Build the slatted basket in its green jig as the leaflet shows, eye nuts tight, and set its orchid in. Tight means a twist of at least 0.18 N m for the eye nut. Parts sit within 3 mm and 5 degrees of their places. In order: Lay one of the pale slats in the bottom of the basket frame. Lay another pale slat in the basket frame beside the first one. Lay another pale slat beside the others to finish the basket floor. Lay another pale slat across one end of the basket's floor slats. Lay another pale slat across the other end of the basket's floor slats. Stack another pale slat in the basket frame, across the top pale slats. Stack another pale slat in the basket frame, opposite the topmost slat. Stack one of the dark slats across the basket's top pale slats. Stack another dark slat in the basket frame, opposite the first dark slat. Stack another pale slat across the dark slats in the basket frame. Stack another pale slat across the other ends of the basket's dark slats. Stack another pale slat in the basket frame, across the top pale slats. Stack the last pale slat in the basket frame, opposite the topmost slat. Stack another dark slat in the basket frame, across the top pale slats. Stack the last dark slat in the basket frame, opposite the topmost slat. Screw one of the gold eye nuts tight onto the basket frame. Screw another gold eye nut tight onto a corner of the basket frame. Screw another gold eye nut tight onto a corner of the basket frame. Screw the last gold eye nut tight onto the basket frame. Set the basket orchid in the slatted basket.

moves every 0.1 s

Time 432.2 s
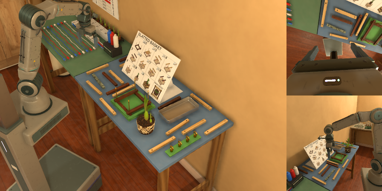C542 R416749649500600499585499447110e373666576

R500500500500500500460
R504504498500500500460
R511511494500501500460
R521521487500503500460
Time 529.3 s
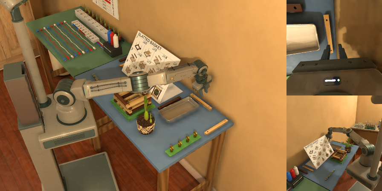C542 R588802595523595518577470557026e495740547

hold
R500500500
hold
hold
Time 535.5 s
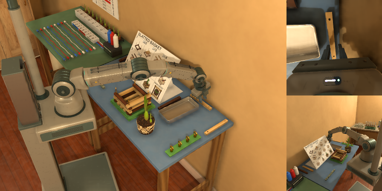C542 R588814596524595518577470557026e495730560

R500516500
R500511500
R500506500
hold
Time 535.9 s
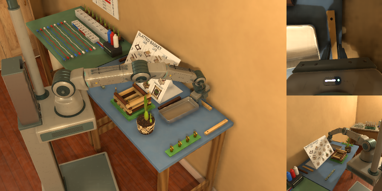C542 R588820596524595518577470557026e495734561

hold
R500499500500500500474
hold
hold
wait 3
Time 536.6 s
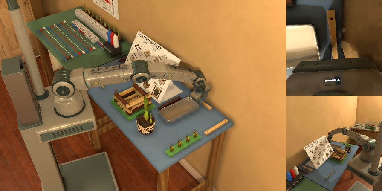C542 R588819596524595518577470557018e495734561

R500489500
R499477499
R496458497500503500500
R491448494500507501500
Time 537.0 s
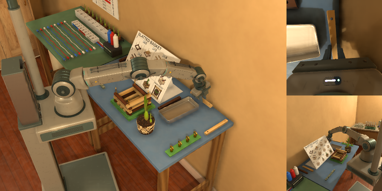C542 R588813595524595518577470557018e494726560

R483441489500513501500
R473445483499520502500
R464449478499525502500
R457454477499526503500
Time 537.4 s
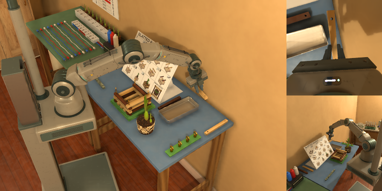C542 R578789589526596511589471535018e485699557

R452459478500527503500
R448464480500527503500
R443469484500527503500
R440474487499527503500
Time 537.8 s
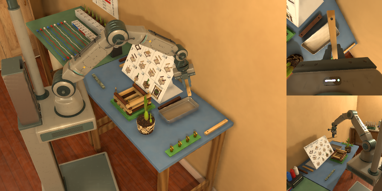C542 R560775582526596502596474504018e468675559

R437479494500527503500
R436484500500527503500
R435490507500527503500
R435495513500527502500
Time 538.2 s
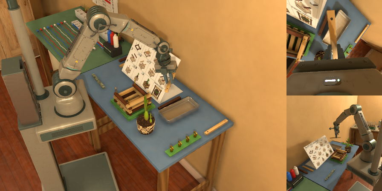C542 R532767580522597492590477464018e449661564

R435500518501527502500
R436503522501527502500
R438507526501526503500
R440510529501524503500
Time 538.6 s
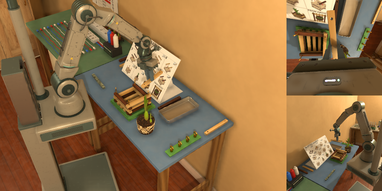C542 R509767586517598487574479436018e434655568

R441513531501518502500
R442515530500511501500
R444518530500505501500
R448521529
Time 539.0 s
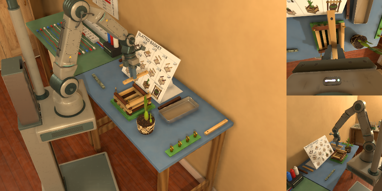C542 R482774599512598484558480421018e426653572

R457524523
R469525516
R484522508
R495516503
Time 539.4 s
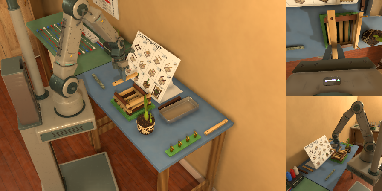C542 R469783606511598484558481421018e425655578

R499509500
hold
hold
hold
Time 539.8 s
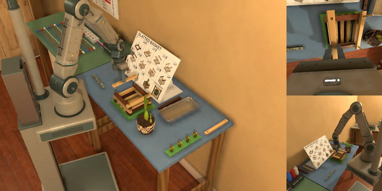C542 R468786606511598484558481421018e426656580

hold
R501503500499501498500
R501508499497501497500
R501514499
R500518500
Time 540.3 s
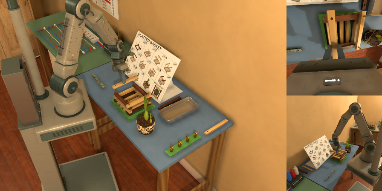C542 R469789606513597482557477421018e427658583

R500524500
R500527500
R500523500
R500516500
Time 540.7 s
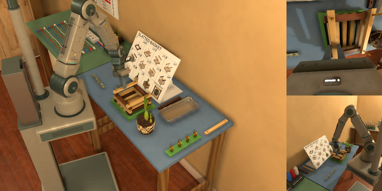C542 R469798606513597482557477421018e432663591

hold
R500503499
R500500500
hold
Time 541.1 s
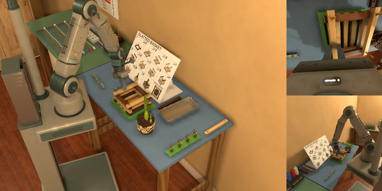C542 R469800606513597482557477421018e432664593

R500500500500500500512
hold
hold
hold
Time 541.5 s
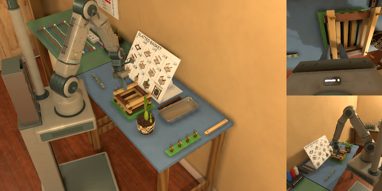C542 R469801606513597482557477421030e432664593

R500489500
R503478500
R514469498
R528469495501500499500
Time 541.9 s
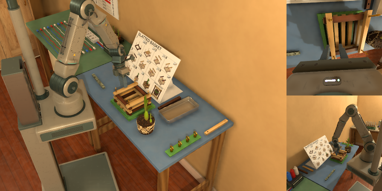C542 R471793606514597482557477421030e430660587

R545475492503500498500
R556483488505499498500
R562491484506499498500
R563496482506499497500
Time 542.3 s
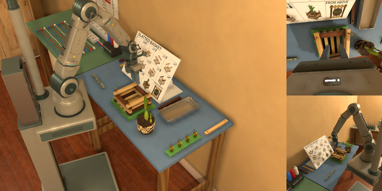C542 R491785602516598488557481420030e437659579

R563499481506499496500
R562501480506499496500
R562502477506500496500
R561503476506500496500
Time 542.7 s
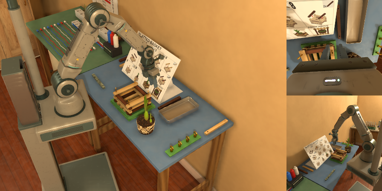C542 R514785595520598495557485419030e450664572

R560504474506499497500
R559505473507499497500
R558506471507499496500
R557506470506499496500
